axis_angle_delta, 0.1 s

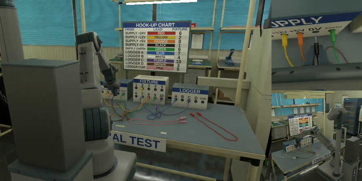R 724 180 62, 49 -2 -87, -5 -100 0, 10. Base. Camera -499 -311 466, 93 26 -28, 27 -96 0

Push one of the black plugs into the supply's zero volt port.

position: 0.1 0.0 -0.3; rotation: 0.48 -0.77 -0.43 0.1; gripper: 0.0
base: 0.0 0.0 0.0
